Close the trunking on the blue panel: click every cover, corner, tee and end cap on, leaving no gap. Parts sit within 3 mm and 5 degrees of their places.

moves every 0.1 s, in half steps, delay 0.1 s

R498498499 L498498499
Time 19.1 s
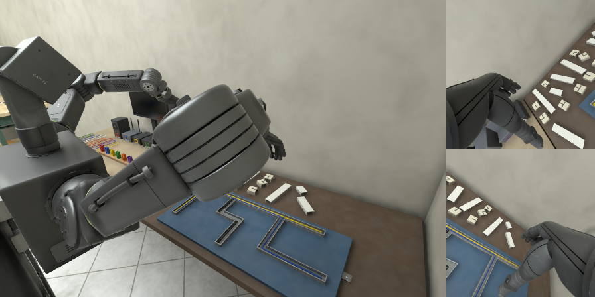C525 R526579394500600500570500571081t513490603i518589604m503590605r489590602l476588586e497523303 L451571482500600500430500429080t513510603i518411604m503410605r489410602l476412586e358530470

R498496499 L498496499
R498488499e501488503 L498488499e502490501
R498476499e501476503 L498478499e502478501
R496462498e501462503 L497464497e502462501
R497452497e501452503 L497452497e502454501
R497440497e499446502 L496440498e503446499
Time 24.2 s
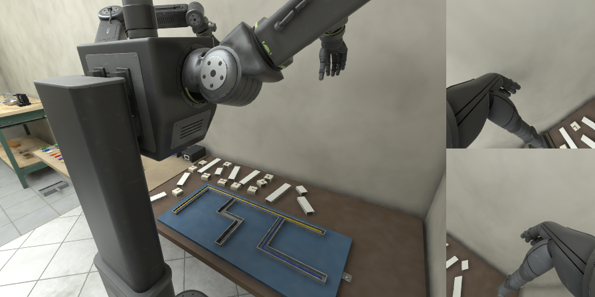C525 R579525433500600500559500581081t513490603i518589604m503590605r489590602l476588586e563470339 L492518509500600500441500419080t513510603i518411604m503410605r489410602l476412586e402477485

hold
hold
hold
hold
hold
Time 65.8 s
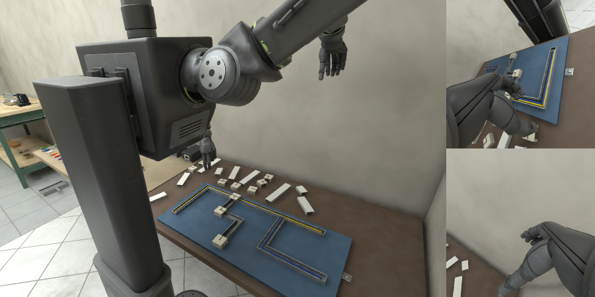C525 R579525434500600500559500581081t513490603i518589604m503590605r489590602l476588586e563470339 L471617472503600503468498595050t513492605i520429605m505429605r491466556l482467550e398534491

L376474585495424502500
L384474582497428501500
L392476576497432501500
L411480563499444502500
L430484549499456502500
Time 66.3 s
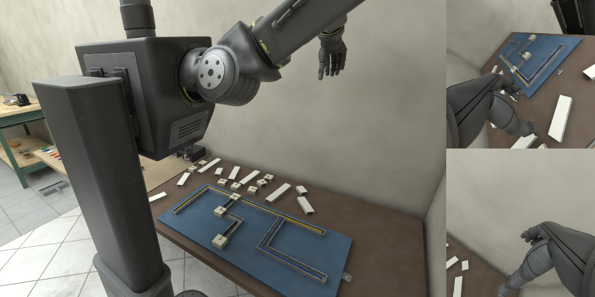C525 R579525434500600500559500581081t513490603i518589604m503590605r489590602l476588586e563470340 L448612488501600500427501568050t513492605i520429605m505429605r491466556l482467550e375528482

L458490528499474502500
hold
L495498502
hold
hold
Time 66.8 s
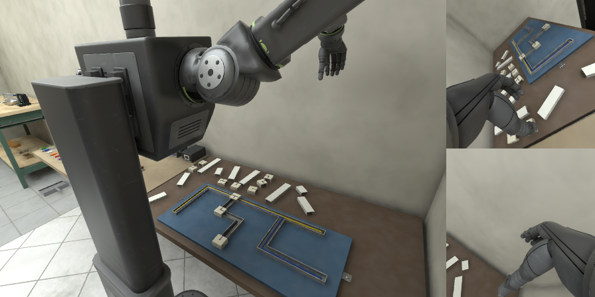C525 R579526434500600500559500581081t513490603i518589604m503590605r489590602l476588586e563470340 L438610495501600500415501552050t513492605i520429605m505430605r491466556l482467550e368524478

hold
hold
hold
L502500496
hold
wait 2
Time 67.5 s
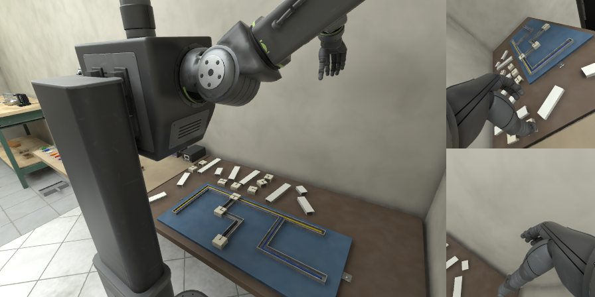C525 R579526434500600500559500581081t513490603i518589604m503590605r489590602l476588586e563470340 L439610494500600500415500552050t513492605i520429605m505430605r491466556l482467550e368524478

hold
R506500492
R521506481501504498500
R543516459501508498500
R565530438503512499500
R580550416503514499500
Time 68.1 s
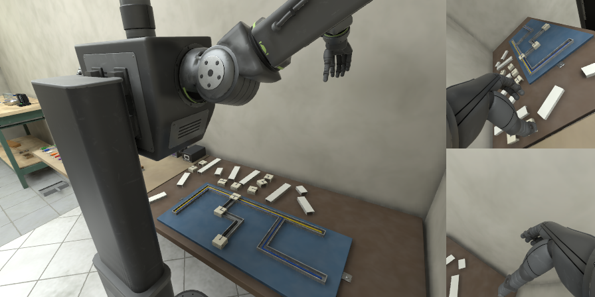C525 R585528429501600500562499578081t513490603i518589604m503590605r489590602l476588586e564474335 L439610495500600500415501552050t513492605i520429605m505430605r491466556l482467550e368524478

R586574404502514501500
R578604400498512504500
R559636410497508507500e518650432
R534668430496504509500e514672450
R502694460494496510500e510694472 Le503496503
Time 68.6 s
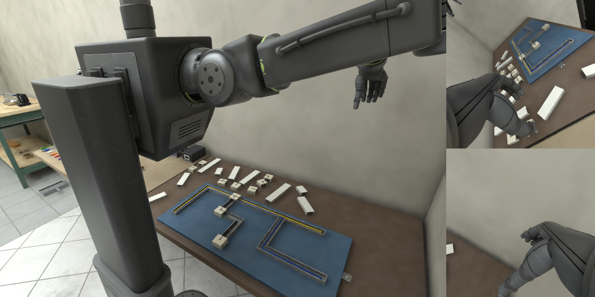C525 R599547411498600501568501574081t513490603i518589604m503590605r489590602l476588586e567493321 L439610494500600500415500552050t513492605i520429605m505430605r491466556l482467550e368524478

R461708499493486512500e504698502
R420706542494474510500e497702533
R381690583496464509500e490696565
R352658616498456504500e483680593
R334622634503450499500e478652610
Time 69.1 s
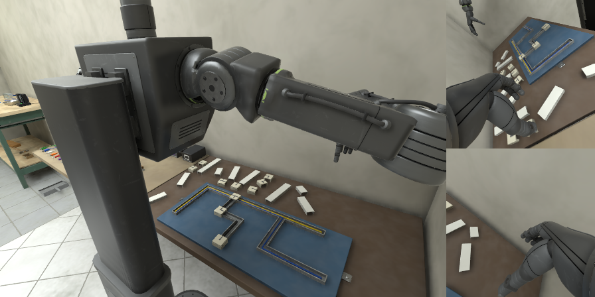C525 R587589416490599496556509583081t513490603i518589604m503590605r489590602l476588586e568535322 L439610494500600500415500552050t513492605i520429605m505430605r491466556l482467550e368524478

R327586640505448493500e474626619
R330556633508448490500e472600618
R346530616509454489500e472576610
R368512593511460489500e474554593
R401502567510470491500e480534570
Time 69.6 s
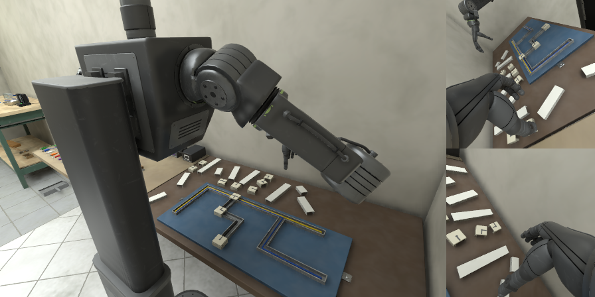C525 R550605446498600497520503598081t513490603i518589604m503590605r489590602l476588586e561564350 L439610495500600500415500552050t513492605i520429605m505430605r491466556l482467550e368524478

R438498539507480494500
R471498518
hold
R499500497
hold
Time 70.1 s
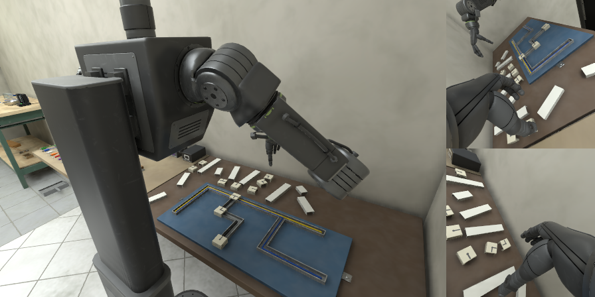C525 R542605451500600500511500599081t513490603i518589604m503590605r489590602l476588586e560566356 L439610494500600500415500552050t513492605i520429605m505430605r491466556l482467550e368524478

hold
hold
hold
R500498496
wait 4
Rr500499500
Ri501500500m501500500r500483501l501493503
Ri502500500r501456489l503469505
Rm502500500r502446464l506449489
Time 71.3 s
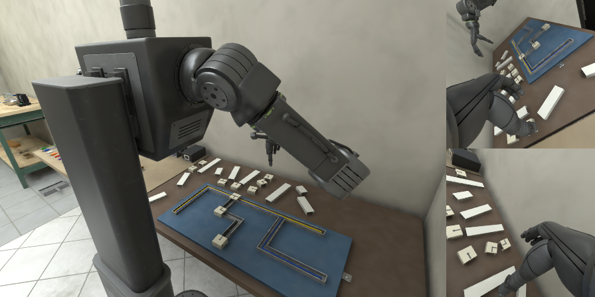C525 R542605451500600500512500599081t513490603i518589604m504590605r489581603l477584588e560566355 L439610494500600500415500552050t513492605i520429605m505430605r491466556l482467550e368524478

Rr502462455l505453465
Rr501485464l503475460
Rl501494475
Rr500500496
R501502498500498500500t500502501i500495501m500497500r500501498l501500497
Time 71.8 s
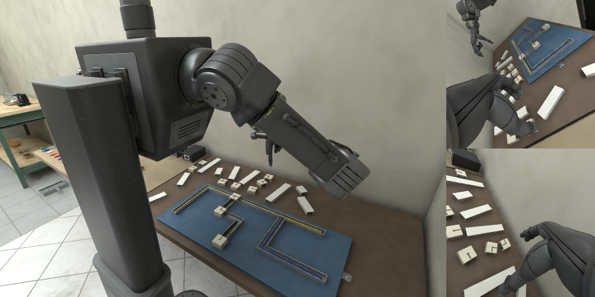C525 R542605451500600500512500599081t513489603i520589604m505590605r491533557l482532553e560566355 L439610494500600500415500552050t513492605i520429605m505430605r491466556l482467550e368524478

R497522512500488500500t500508501i500489501m500492500
R491550527500476500500t500511501i500486501m500488500l500501498
R485582546502462501500t500512501i500495500m500488500
R482604560502452501500t500505500i500496500m500495500
R482616564502446501500t500505500i500498500m500496500
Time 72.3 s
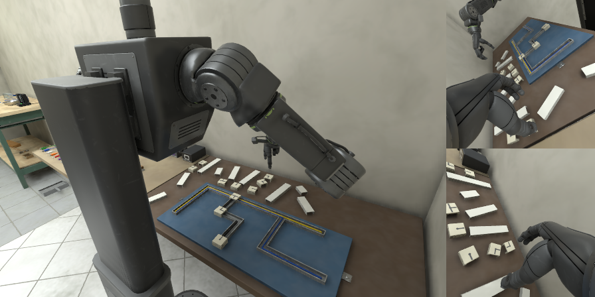C525 R540614456500600500496500600063t513501605i520577606m505577605r491534555l482533550e558568362 L439610494500600500415500552050t513492605i520429605m505430605r491466556l482467550e368524478

R484614560502446501500t500511500i500493500m500495500r500500499l500500499
R488600545502454501500t500502500i500499500m500498500r500499500l501500500
R492578529502466501500t500510500i500496500m500495500l500500499
R496548514503480499500t500496500i500502500m500501500r500500501l501500500
hold
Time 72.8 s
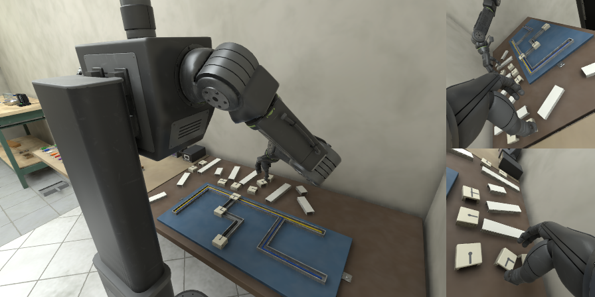C525 R537635467499600499465500594053t513508605i520573606m505573605r491533555l482533550e554569375 L439610495500600500415500552050t513492605i520429605m505430605r491466556l482467550e368524478

hold
hold
hold
R501512498t500502500i500498500m500497500
R501524498t500504500i500496500m500495500
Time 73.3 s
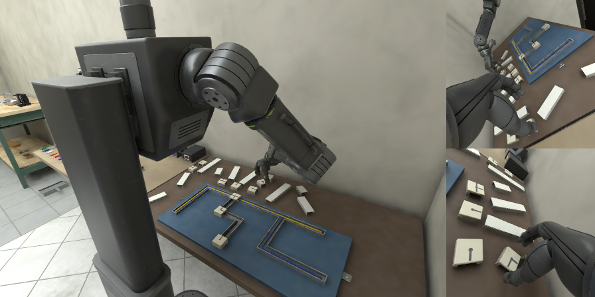C525 R537638467500600500461500592057t513505605i520574606m505574605r492534556l483533550e552570377 L439610494500600500415500552050t513492605i520429605m505430605r491466556l482467550e368524478

R499528497m500495500
R499522497498500499500t500504500i500496500m500495500
Rt500504500i500496500m500495500
Ri500496500m500495500
Rt500504500i500495500m500495500
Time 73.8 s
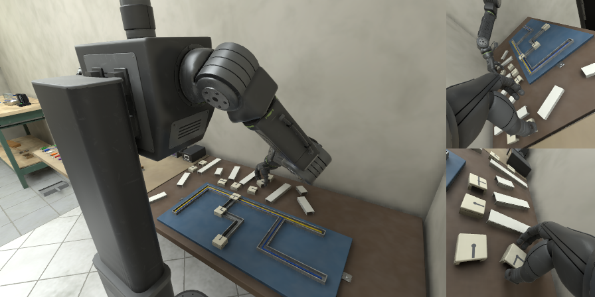C525 R537643468500600499461501592043t513510605i520567606m505566605r492534556l483533550e550571378 L439610494500600500415501552050t513492605i520429605m505430605r491466556l482467550e368524478

Rt500504500i500495500m500495500
Rt500504500i500495500m500495500
Rt500504500i500495500m500495500
Rt500505500i500494500m500495500
Rt499500500i500494500m500500499
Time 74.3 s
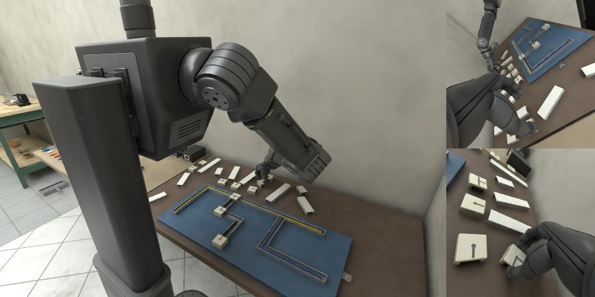C525 R537643468500600499461501592033t513514605i520561606m505560606r492534556l483533550e550571378 L439610494500600500415501552050t513492605i520429605m505430605r491466556l482467550e368524478

Rt500502499i500499499m500499499
Rt501511498i500496499m500495498r500500499l500500499
Rt502521496i499493498m500491498r500500497l500500498
Rt502525494i499489498m500488497
Rt502523494i499489497m499489496l501500498
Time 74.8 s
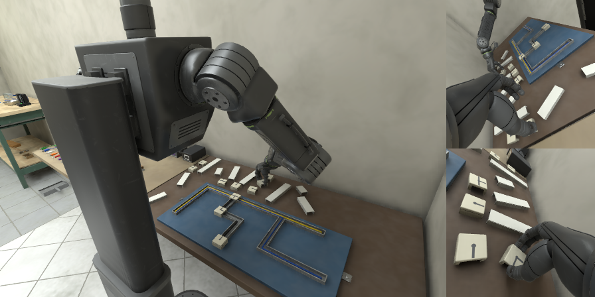C525 R537643468500600499461501592031t513516605i520560605m506559605r492534553l482533548e550571378 L439610494500600500415501552050t513492605i520429605m505430605r491466556l482467550e368524478

Rt502523494i499487497m499487496r500500498l501500498
Rr500500498
R502492496r500500498l500500498
R502482496
R502468496i498489497r500500498l500500498
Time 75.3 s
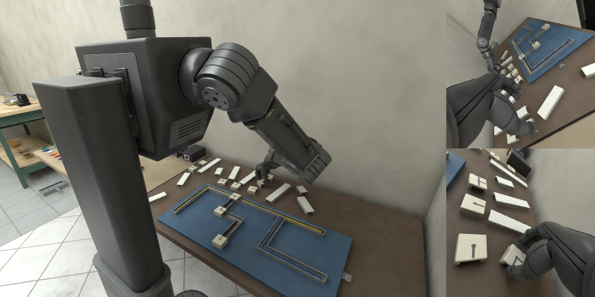C525 R537642467500600499461501592030t513516605i520559605m505559606r492533551l483533546e551571378 L439610495500600500415501552050t513492605i520429605m505430605r491466556l482467550e368524478

R500456494
R495450470500494500500
R490452440502488501500t502524493m500488495r500501498l500501499
R486466399499480502500
R482482367499478502500
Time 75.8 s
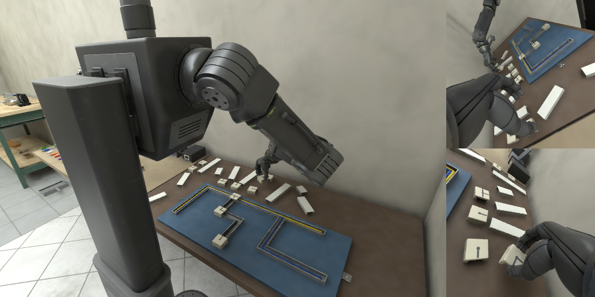C525 R536633462501600500458500591030t513516605i519559605m505558605r492534549l482534544e555569373 L439610495500600500415501552050t513492605i520429605m505430605r491466556l482467550e368524478

R479492348499474502500
R475498340499474502500
R475500340499472502500
R476502338498474504500
R476502338499474508500
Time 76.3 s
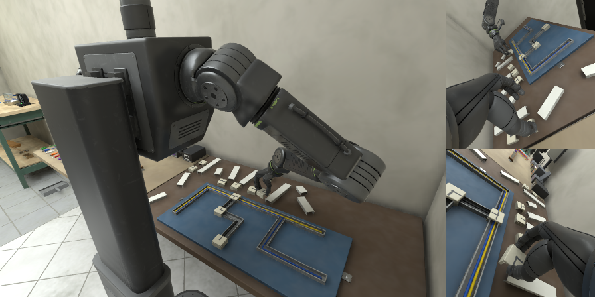C525 R532632431500600500442500581030t513516604i519559605m506558605r492534548l482534544e562562348 L439610494500600500415501552050t513492605i520429605m505430605r491466556l482467550e368524478

R478502339499474513500
R478502339498472514500
R479500342498472514500t501524494r500501499l500501499
R479502348498474514500
R481504358499478513500
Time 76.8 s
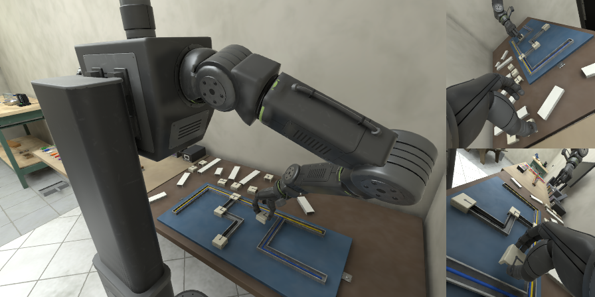C525 R527632394491600499426495567030t513515605i519559605m506558605r492535547l482535543e565544325 L439610494500600500415500552050t513492605i520429605m505430605r491466556l482467550e368524478

R484510383500480511500
R488516408501484509500
R493514445
R496508472500496504500
hold
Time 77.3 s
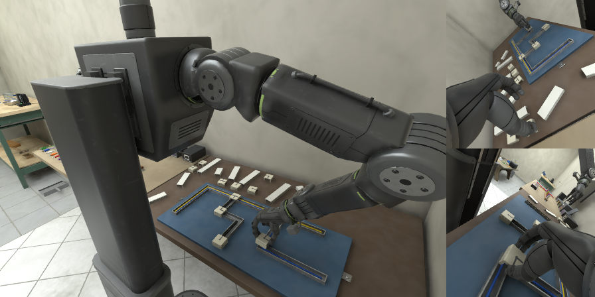C525 R524634377486599498420490559030t513515605i519559605m506558605r492535547l482535543e565539319 L439610494500600500415500552050t513492605i520429605m505430605r491466556l482467550e368524478

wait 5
R498500499
hold
hold
hold
R498506499498496499500
R497514501499494497500
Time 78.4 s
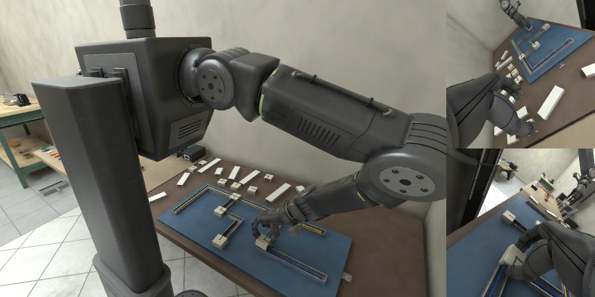C525 R524634376485599498420489559030t513515605i519559605m506558605r492535547l482535543e564539319 L439610494500600500415500552050t513492605i520429605m505430605r491466556l482467550e368524478

R496516500
R496512498
R493506497
R487504495500500496500
R485504494502500486500
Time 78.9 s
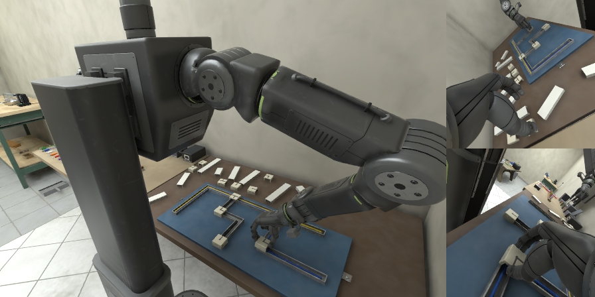C525 R523637376487599497419491557030t513515605i519559605m506558605r492535547l482535543e564541319 L439610494500600500415500552050t513492605i520429605m505430605r491466556l482467550e368524478

R487506495504500476500
R494508500506500476500
R497510501502500484500
R500510500501500492500
hold
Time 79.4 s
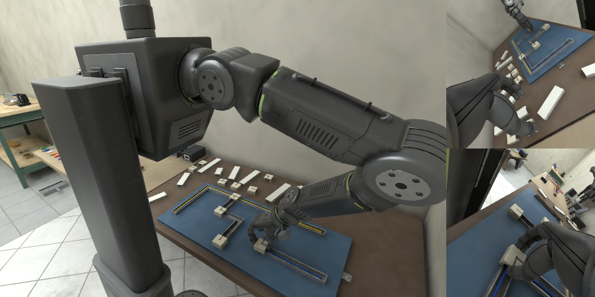C525 R523639376500600499418501557030t513515605i519559605m506558605r492535547l482535543e564541319 L439610494500600500415500552050t513492605i520429605m505430605r491466556l482467550e368524478

hold
hold
Rt502519496i500492498m499491497r500501500
R499502497t500506499i500497499m500497499e504498506
Rt500499500i500501500m500501500r500499500
